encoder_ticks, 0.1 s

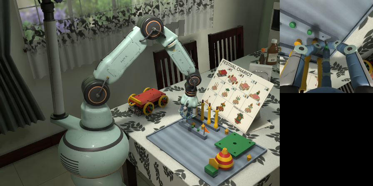R joints 39 37 107 20 35 -127, 368 -271 85, 3 14 -99, 32 94 14, 7, tips 0 -12 146, 10 5 146, -10 6 147. Torso joints 286. Base. Camera -853 -871 961, 71 53 -47, 57 -82 -6
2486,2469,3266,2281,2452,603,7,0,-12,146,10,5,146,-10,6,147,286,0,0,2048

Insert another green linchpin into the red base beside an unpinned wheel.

2449,2453,3272,2286,2456,632,0,0,-8,144,4,2,143,-3,2,143,286,0,0,2048
